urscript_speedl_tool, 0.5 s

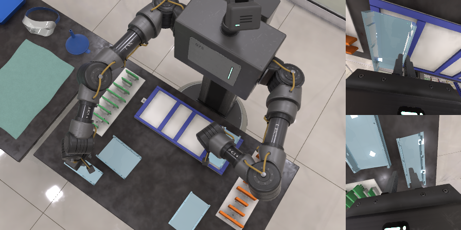R -353 1394 278, 1 100 1, -56 1 -83, 30. L 194 1390 352, 23 95 20, -83 8 56, 6. Base. Camera 1454, 1 95 32, 100 -1 0

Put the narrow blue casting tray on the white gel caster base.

speedl(in_tool([-0.001, 0.001, 0.016, 0.00, 0.01, 0.01]), a=5) # right
rq_move(185) # right
speedl(in_tool([0.003, 0.001, 0.017, 0.01, 0.00, 0.00]), a=5) # left
rq_move(255) # left
set_base([0.000, 0.000, 0.000])
